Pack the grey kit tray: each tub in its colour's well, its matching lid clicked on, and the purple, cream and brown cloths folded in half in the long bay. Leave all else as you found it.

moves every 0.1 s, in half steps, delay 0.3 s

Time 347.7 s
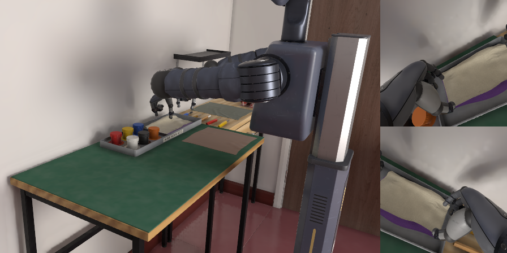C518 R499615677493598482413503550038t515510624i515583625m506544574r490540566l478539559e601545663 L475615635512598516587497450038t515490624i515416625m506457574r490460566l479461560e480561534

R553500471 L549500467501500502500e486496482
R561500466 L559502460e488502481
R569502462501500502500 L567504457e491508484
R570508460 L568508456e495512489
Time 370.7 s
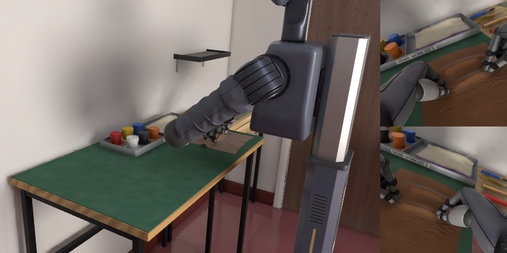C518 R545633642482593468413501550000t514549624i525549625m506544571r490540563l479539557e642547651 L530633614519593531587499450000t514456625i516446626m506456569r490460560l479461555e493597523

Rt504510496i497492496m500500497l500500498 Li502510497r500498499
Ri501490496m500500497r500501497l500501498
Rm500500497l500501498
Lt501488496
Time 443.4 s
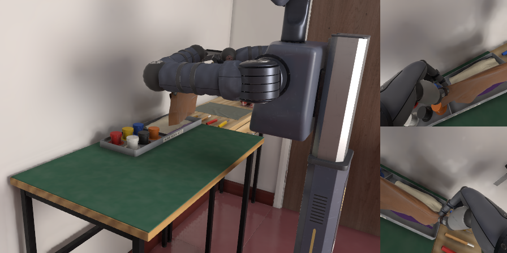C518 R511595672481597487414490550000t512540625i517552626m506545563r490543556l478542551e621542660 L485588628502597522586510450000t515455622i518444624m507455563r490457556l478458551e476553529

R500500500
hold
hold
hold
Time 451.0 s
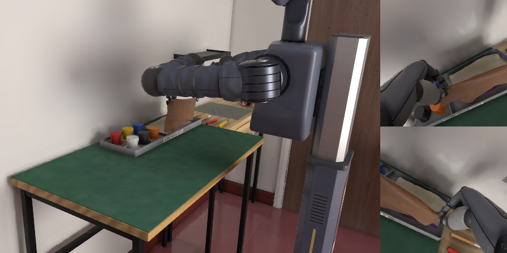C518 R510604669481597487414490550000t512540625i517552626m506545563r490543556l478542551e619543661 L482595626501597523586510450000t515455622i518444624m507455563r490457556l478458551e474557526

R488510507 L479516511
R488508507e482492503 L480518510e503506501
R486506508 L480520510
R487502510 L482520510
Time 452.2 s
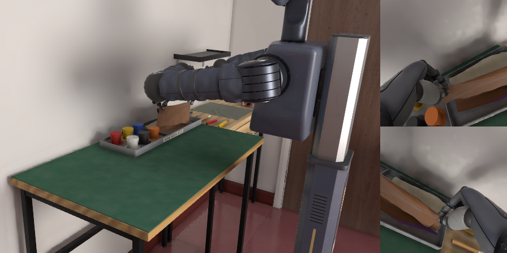C518 R503608673481597487414490550000t512540625i517552626m506545563r490543556l478542551e611543662 L473605631502597522586510450000t515455622i518444624m507455563r490457556l478458551e476561528

hold
hold
hold
L502500499
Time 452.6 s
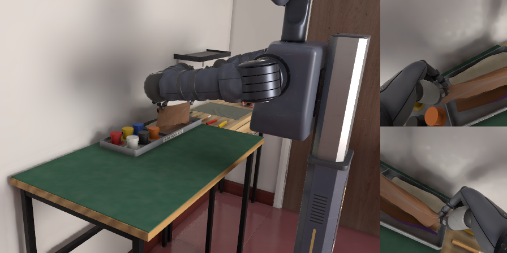C518 R503608673481597487414490550000t512540625i517552626m506545563r490543556l478542551e611543663 L473605631502597522586510450000t515455622i518444624m507455563r490457556l478458551e476561528

R502498499 L505502496
R502496499 L510502494
R502494499 L514502492
R504496500 L516502491
R504496500 L517504489
R504498498 L520506490
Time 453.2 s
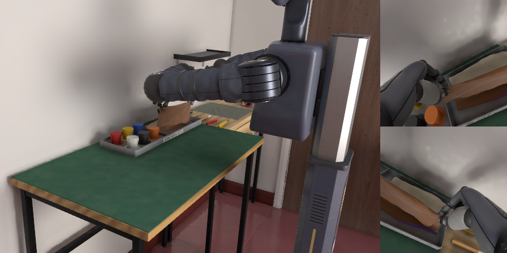C518 R504608673481597487414490550000t512540625i517552626m506545563r490543556l478542551e611543662 L474606630501597522586510450000t515455622i518444624m507455563r490457556l478458551e476562528

R504498498 L520508490
R504500498 L518510490
R504498498 L516510491e499502498
R504500498 L512512493e499502498
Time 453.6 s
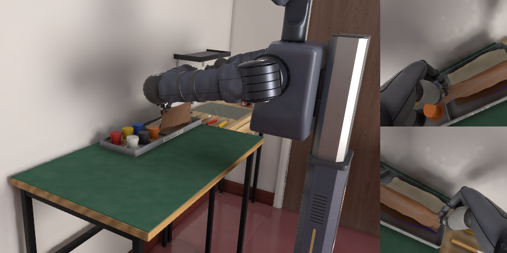C518 R504607673481597487414490550000t512540625i517552626m506545563r490543556l478542551e612543662 L478607628501597523586510450000t515455622i518444624m507455563r490457556l478458551e476563527

L510510494e500502500
L507510495
L503506497
L502504499
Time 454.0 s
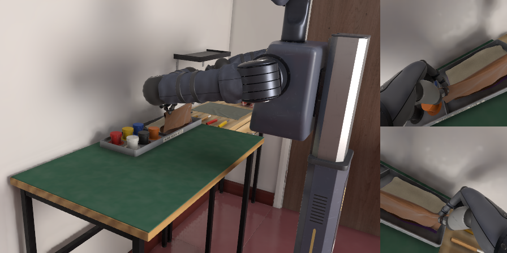C518 R505607673481597487414490550000t512540625i517552626m506545563r490543556l478542551e613543662 L481609627501597523586510450000t515455622i518444624m507455563r490457556l478458551e476564526

hold
hold
hold
hold
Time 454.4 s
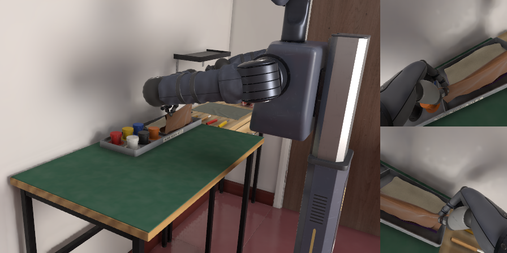C518 R505607673481597487414490550000t512540625i517552626m506545563r490543556l478542551e613543662 L482611626502597522586510450000t515455622i518444624m507455563r490457556l478458551e476565526

hold
hold
R498500501 L498500501
R493500505 L496502502
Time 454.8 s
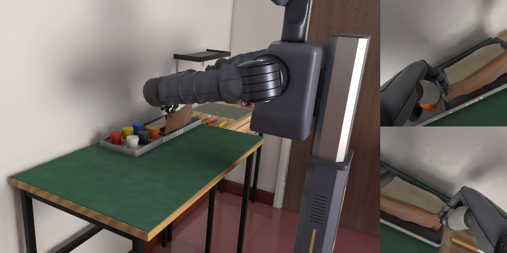C518 R505607673481597487414490550000t512540625i517552626m506545563r490543556l478542551e613543662 L482611626502597522586510450000t515455622i518444624m507455563r490457556l478458551e476565526

R488500507 L493506503
R484502509 L488510507
R481504512 L485510511
R479506513 L481510512
R480506515 L479508513
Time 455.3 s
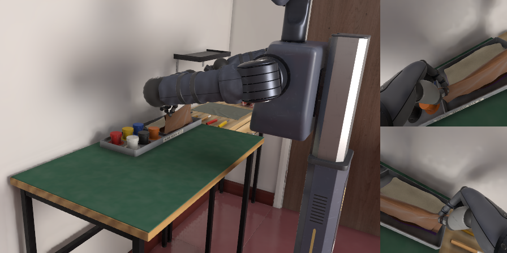C518 R503607674481597487414490550000t512540625i517552626m506545563r490543556l478542551e611543663 L480612627502597522586510450000t515455622i518444624m507455563r490457556l478458551e476565526

R478508516 L478508514
R478510516 L478508516
R480512515 L478510516
R483512516 L480512515
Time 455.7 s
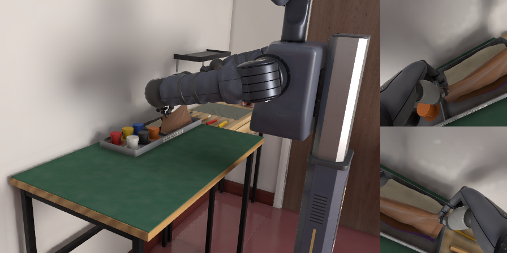C518 R498609678481597487414490550000t512540625i517552626m506545563r490543556l478542551e605543663 L476614630502597522586510450000t515455622i518444624m507455563r490457556l478458551e478566528

R481512517 L482512514
R481514517 L482512514
R482514514 L482514514
R485516515 L484516513
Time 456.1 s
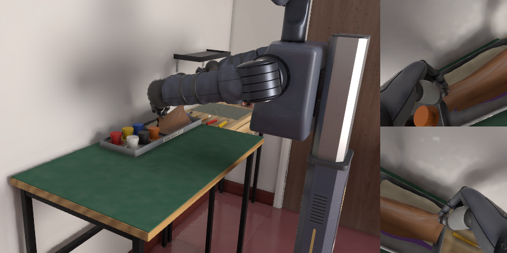C518 R494612681481597487414490550000t512540625i517552626m506545563r490543556l478542551e601544663 L472616633502598522586510450000t515455622i518444624m507455563r490457556l478458551e479566530

R486518514 L484514513
R488516512 L488512512
R489512509 L490510508
R492510508 L492508506
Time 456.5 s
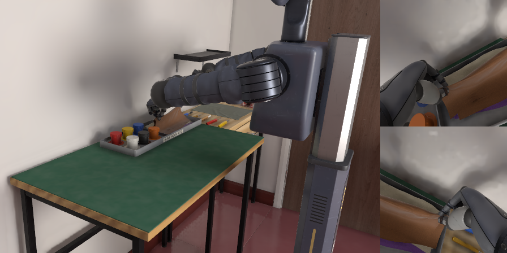C518 R491615684481597487414490550000t512540625i517552626m506545563r490543556l478542551e596545663 L468619636502598522586510450000t515455622i518444624m507455563r490457556l478458551e481568532

R496506506 L493506505
R497502503
hold
hold
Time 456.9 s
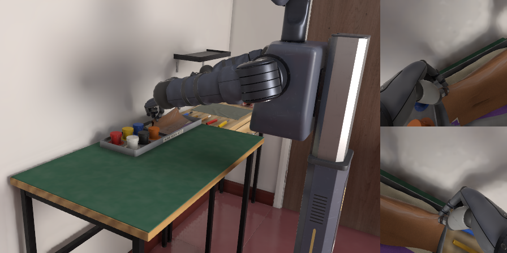C518 R488618686481597487414490550000t512540625i517552626m506545563r490543556l478542551e592547663 L466621638502597522586510450000t515455622i518444624m507455563r490457556l478458551e483568534

R502500499
L500500500
hold
hold
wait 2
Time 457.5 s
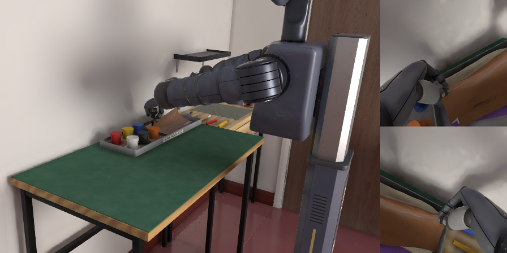C518 R488618686481597487414490550000t512540625i517552626m506545563r490543556l478542551e592547663 L466622639502597522586510450000t515455622i518444624m507455563r490457556l478458551e484569535

R504496498 L503496497e496492500
R505492496 L507494495
R508488492 L508490492
R511484491 L509486490
R514480488 L512482488
R516478487 L515480485
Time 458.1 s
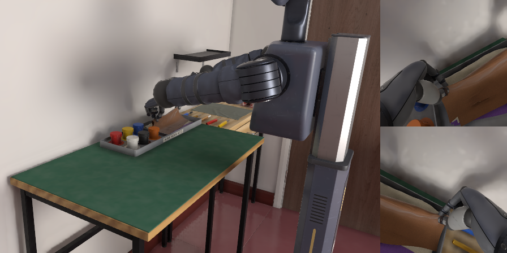C518 R489618686481597487414490550000t512540625i517552626m506545563r490543556l478542551e593547663 L467621638502597522586510450000t515455622i518444624m507455563r490457556l478458551e483568534

R517476484 L517480484
R517476484e522484500 L517480484e491498495
R517478484 L515480485e488486492
R518478486 L517480484e489486494
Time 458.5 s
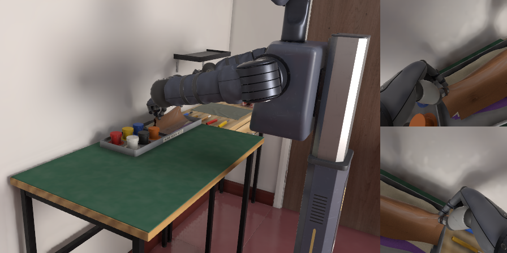C518 R492613683481597488414490550000t512540625i517552626m506545563r490543556l478542551e598544663 L470617636501597523586510450000t515455622i518444624m507455563r490457556l478458551e480566531

R519478483 L517480484
R519478483 L517482484
R521482483 L517486484
R523488482 L519490483
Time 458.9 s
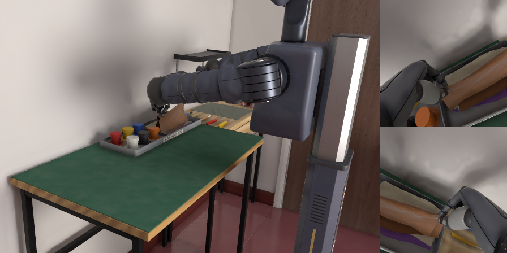C518 R496608680481597488414490550000t512540625i517552626m506545563r490543556l478542551e604542663 L474613632501597522586510450000t515455622i518444624m507455563r490457556l478458551e478564529

R525494481 L519494483
R525500483 L520498485
R524502484 L519502488
R521502487 L515502489
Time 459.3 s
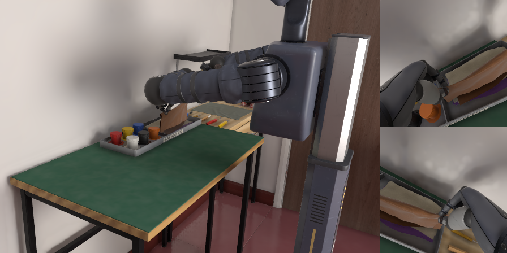C518 R500605676481597488414490550000t512540625i517552626m506545563r490543556l478542551e608542663 L477610629501597523586510450000t515455622i518444624m507455563r490457556l478458551e477564527

R513500490 L510500492
R508500492 L506500493
R505500496 L503500497
hold
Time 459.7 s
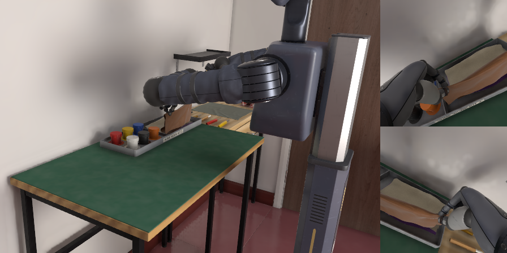C518 R505605673481597488414490550000t512540625i517552626m506545563r490543556l478542551e614542662 L481610627501597523586510450000t515455622i518444624m507455563r490457556l478458551e476565526

hold
hold
hold
hold
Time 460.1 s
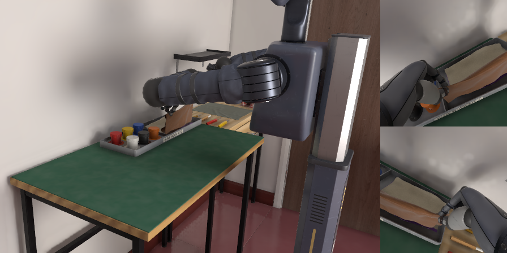C518 R506605672481597487414490550000t511540625i517552626m506545563r490543556l478542551e615543662 L482610626501597522586510450000t515455622i518444624m507455563r490457556l478458551e476565526

hold
hold
hold
R502498499 L499496498
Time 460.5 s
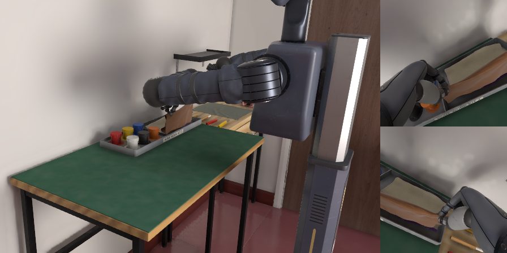C518 R506605672481597487414490550000t511540625i517552626m506545563r490543556l478542551e615543662 L482610626502597522586510450000t515455622i518444624m507455563r490457556l478458551e476565526

R502496499 L499490498
R503496497 L499484498
R505494496 L499482498
R505492496 L500476500
R505492496 L500472500e497480503
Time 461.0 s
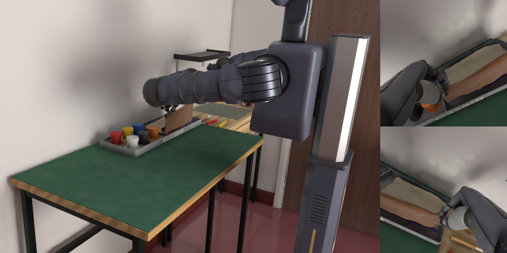C518 R507605672481597487414490550000t511540625i517552626m506545563r490543556l478542551e615543662 L482609626502597522586510450000t515455622i518444624m507455563r490457556l478458551e476565526

R505494496 L500470500e494474502
R505492496 L499470498e496480502
R507492495 L501470497
R506494493 L501470497
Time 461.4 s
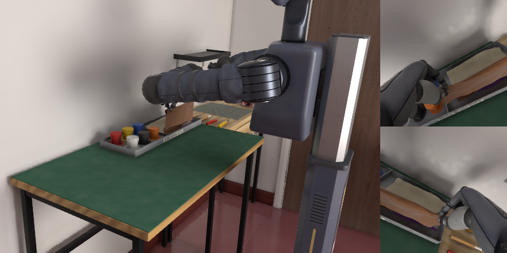C518 R507604671481597487414490550000t511540625i517552626m506545563r490543556l478542551e616542662 L482604626502597522586510450000t515455622i518444624m507455563r490457556l478458551e475562526

R506496493 L502472499
R504496494 L502474499
R504506494 L502490499
R505518496 L500508500
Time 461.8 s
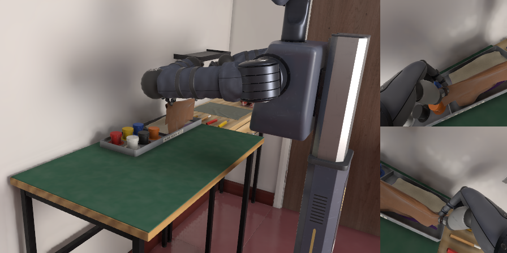C518 R509602670481597487414490550000t511540625i517552626m506545563r490543556l478542551e618542661 L482597625501597522586510450000t515455622i518444624m507455563r490457556l478458551e474557526

R500520500 L492518506
R492516506 L482518510
R486514508 L479516511
R485512506 L479516511
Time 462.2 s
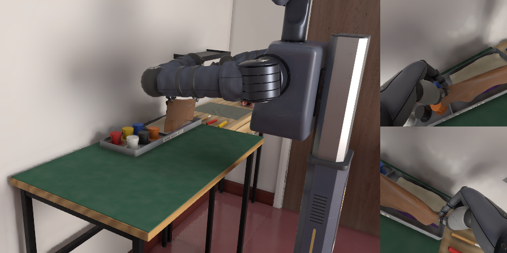C518 R510604669481597487414490550000t511540625i517552626m506545563r490543556l478542551e618543661 L482596626502597522586510450000t515455622i518444624m507455563r490457556l478458551e475558526

R488508507 L479518511
R488506507 L482520510
R488504507 L484520509
R489502509 L484520509
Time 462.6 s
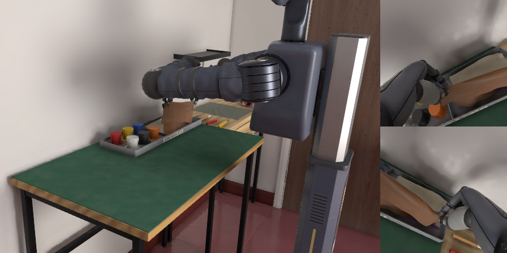C518 R507607670481597487414490550000t511540625i517552626m506545563r490543556l478542551e616543662 L478599628502598522586510450000t515455622i518444624m507455563r490457556l478458551e475559527

R492500506 L493518503
R495496504 L505514496
R499494503 L515510489e497500497
R503494501 L522508486
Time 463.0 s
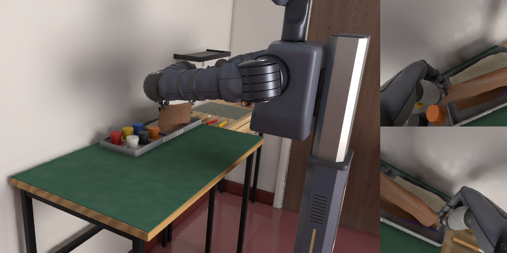C518 R504608672481597487414490550000t511540625i517552626m506545563r490543556l478542551e612543662 L474604630502598522586510450000t515455622i518444624m507455563r490457556l478458551e476562528

R504498500 L524510485
R504498500 L523512488
L518512490
R502500499 L512512493
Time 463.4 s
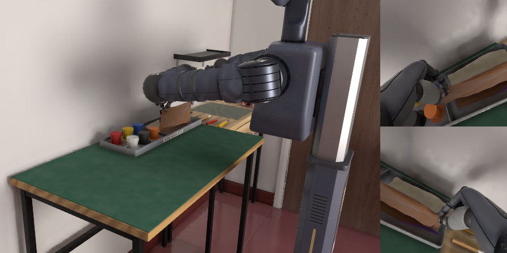C518 R504607673481597487414490550000t511540625i517552626m506545563r490543556l478542551e612543662 L477606628501597522586510450000t515455622i518444624m507455563r490457556l478458551e476562527

L508512494
R502500499 L505510496
L504506498
hold
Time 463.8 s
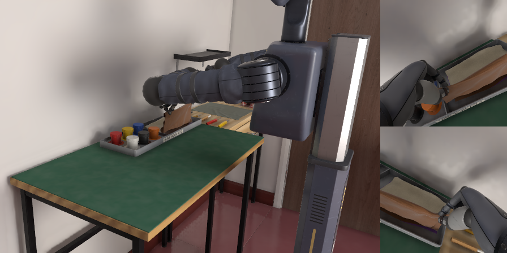C518 R505607673481597487414490550000t511540625i517552626m506545563r490543556l478542551e613543662 L481609626501597522586510450000t515455622i518444624m507455563r490457556l478458551e476564526

hold
hold
hold
hold
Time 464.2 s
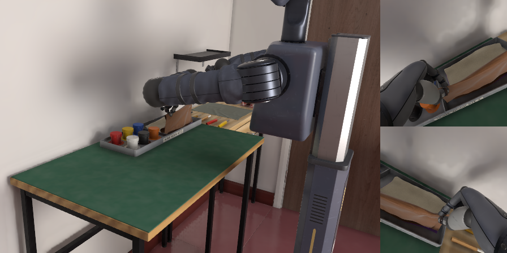C518 R505607673481597487414490550000t511540625i517552626m506545563r490543556l478542551e613543662 L482611626501597522586510450000t515455622i518444624m507455563r490457556l478458551e476565526

hold
R498502501 L497502499
R494504502 L494504502
R489506505 L491508504
R486508508 L489510505
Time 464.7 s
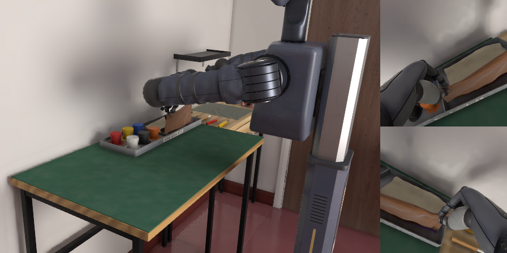C518 R505607673481597487414490550000t511540625i517552626m506545563r490543556l478542551e613543662 L482611626502597522586510450000t515455622i518444624m507455563r490457556l478458551e476565526

R482512510e479496502 L488512507
R480514510e471496503 L484512509
R481514512 L482512510
R481514512 L482514510
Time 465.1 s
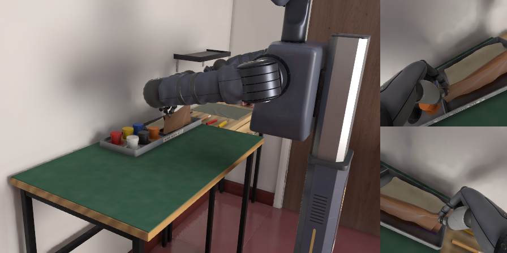C518 R503609674481597487414490550000t511540625i517552626m506545563r490543556l478542551e611543663 L480612627502597522586510450000t515455622i518444624m507455563r490457556l478458551e476566526

R481516512 L485514511
R481516512 L483514511
R482516514 L483516511
R482516514 L483516511
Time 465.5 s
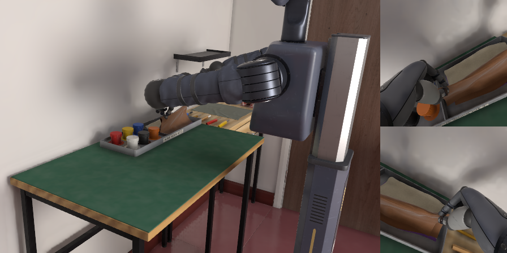C518 R498612677481597487414490550000t511540625i517552626m506545563r490543556l478542551e604543663 L476615629502597522586510450000t515455622i518444624m507455563r490457556l478458551e478567527

R484516513 L486514512
R484516513 L486514512
R484518513 L486516512e507498512
R483518511 L487516510
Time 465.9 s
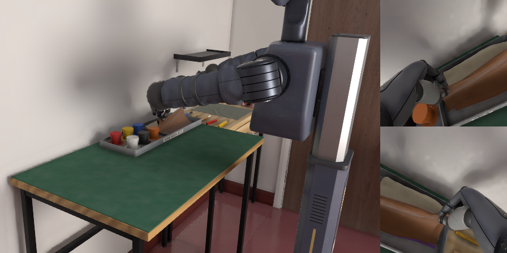C518 R495616679481597487414490549000t511540625i517552626m506545563r490543556l478542551e600544663 L473619632502597522586510450000t515455622i518444624m507455563r490457556l478458551e479568529

R488516512 L489512509
R489512509 L490512508
R492510508 L492510506
R495506504 L494506502
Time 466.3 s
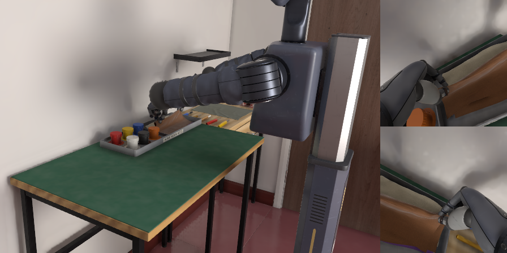C518 R491620682481597487414490550000t511540625i517552626m506545563r490543556l478542551e595546663 L470622634502598522586510450000t515455622i518444624m507455563r490457556l478458551e481568531

L498502501
L500500500
hold
hold
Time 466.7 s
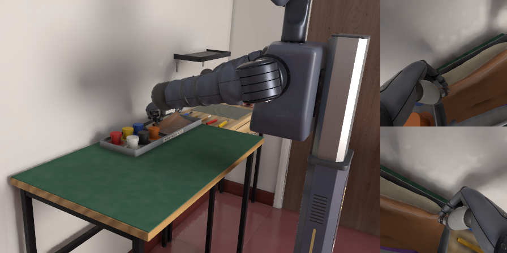C518 R489622684481597487414490550000t511540625i517552626m506545563r490543556l478542551e592547663 L468624636502597522586510450000t515455622i518444624m507455563r490457556l478458551e482569532

R498502501 L498502501
R496504502 L498504501
R494506502 L496504502
R493508505 L494506502
R492510506 L493508503
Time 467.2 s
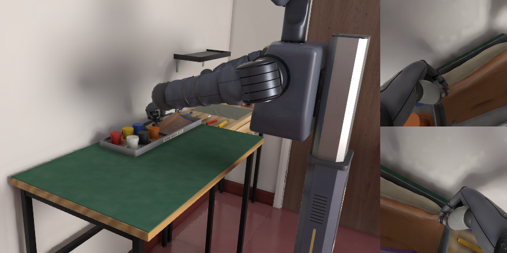C518 R489622684481597487414490550000t511540625i517552626m506545563r490543556l478542551e591548663 L468625636502597522586510450000t515455622i518444624m507455563r490457556l478458551e482570532

R491512504 L493510503
R492512506 L493510505
R492510508 L492512506
R496508510 L498508510
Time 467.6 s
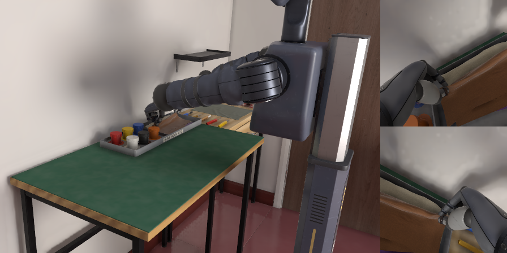C518 R487624685481597487414490550000t511540625i517552626m506545563r490543556l478542551e590549663 L467626637502597522586510450000t515455622i518444624m507455563r490457556l478458551e483570533

R499508513 L501506513
R502504514 L503504512
R503500512 L504502509
R503500507 L505500507
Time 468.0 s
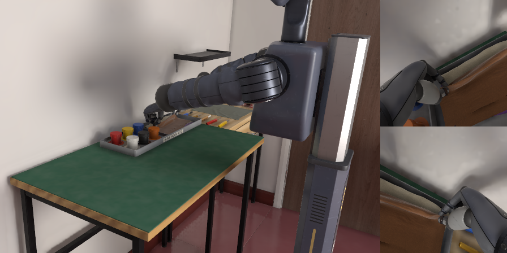C518 R486627687481597487414490550000t511540625i517552626m506545563r490543556l478542551e587551662 L466628639502597522586510450000t515455622i518444624m507455563r490457556l478458551e486571536

R502500506 L504500505
R502500504
hold
hold
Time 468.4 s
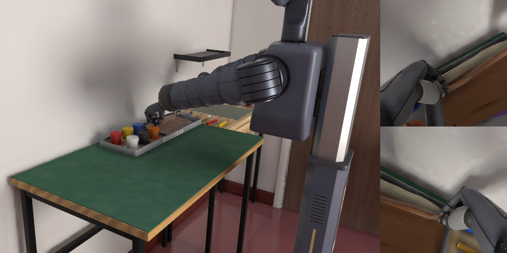C518 R486627689481597487414490550000t511540625i517552626m506545563r490543556l478542551e587552662 L467629641502597522586510450000t515455622i518444624m507455563r490457556l478458551e487571537

hold
R502498499498500501500t505517493i503483493m500500501r500500501
R504500498496500502500t505504497i501497498m500499505r500499502l501499503
R506502498493500503500t504490500i499512500m500498508r500498505l501497505
R507500497492500506500t503486500i498517500m500500506r500498508l500498504
